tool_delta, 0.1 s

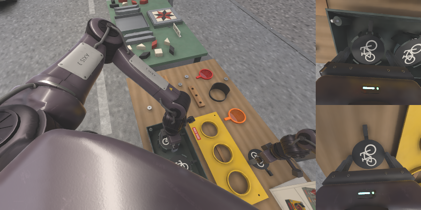R 510 731 140, 0 100 -1, -94 0 -35, 99. L 55 659 219, -1 100 0, 29 0 -96, 109. Base. Camera 743, 0 85 53, 100 0 0

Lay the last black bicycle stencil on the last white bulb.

R500500500500500500494 L500500500500500500501 B500500500
